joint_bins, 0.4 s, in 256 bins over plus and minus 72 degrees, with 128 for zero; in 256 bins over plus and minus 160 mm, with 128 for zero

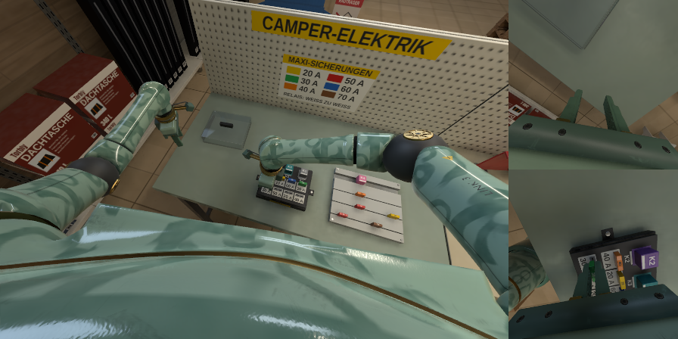R joints 66 5 -110 78 89 -76 22, 362 9 62, -1 1 -100, 99 -14 -1, 8. L joints 32 29 -20 66 70 -110 -29, 482 384 96, 0 0 -100, -93 -37 0, 40. Torso joints 547. Base. Camera 82 11 686, 47 8 -88, 17 -99 0

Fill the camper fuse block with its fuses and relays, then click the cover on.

126 127 128 125 127 129 125 0 128 128 128 128 128 128 128 93 128 128 128 128
